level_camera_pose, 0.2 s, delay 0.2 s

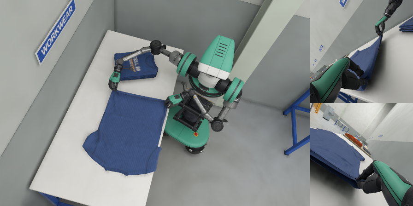R -105 1723 1162, -9 90 -42, -18 -43 -88, 0, tips 15 40 124, 21 49 125, 6 50 127, -13 47 122, -28 49 109. L 305 1726 1058, -41 91 -12, 85 42 30, 0, tips 15 -37 126, 21 -52 126, 9 -52 127, -12 -47 122, -28 -49 109. Base. Camera 2623, 10 85 52, 99 -12 0
R474931540491590458482457412000t500500500i500500500m500500500r500500500l500500500 L576931515459591488585542530000t500500500i500500500m500500500r500500500l500500500 B500500500

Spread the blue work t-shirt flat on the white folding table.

R474934543492591459483458411000t505531484i498482491m499488494 L577934517461591488586541530000t504463482i499518491m496513492r500499500
